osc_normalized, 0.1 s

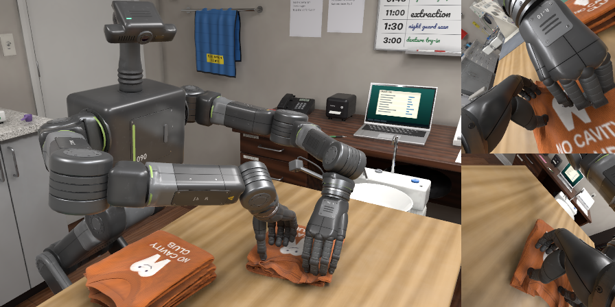R 486 -46 27, 4 0 -100, -15 99 0, 48, tips 15 16 124, 21 78 125, 4 79 125, -12 79 122, -27 81 109. L 590 -31 24, -5 -1 -100, -15 99 0, 48, tips 15 -15 124, 21 -78 125, 4 -78 125, -12 -79 122, -28 -81 109. Base. Camera 882 -752 543, -54 77 -34, 82 57 -2

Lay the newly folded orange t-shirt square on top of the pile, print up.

[-0.001, 0.000, -0.003, 0.000, 0.000, 0.000, 0.00, 0.000, 0.000, 0.000, 0.000, 0.000, 0.000, 0.000, 0.000, 0.000, 0.000, 0.000, 0.000, 0.000, 0.000, 0.000, 0.002, 0.001, -0.004, 0.000, 0.000, 0.000, -0.01, 0.000, 0.000, 0.000, 0.000, 0.000, 0.000, 0.000, 0.000, 0.000, 0.000, 0.000, 0.000, 0.000, 0.000, 0.000, 0.000, 0.000, 0.000]
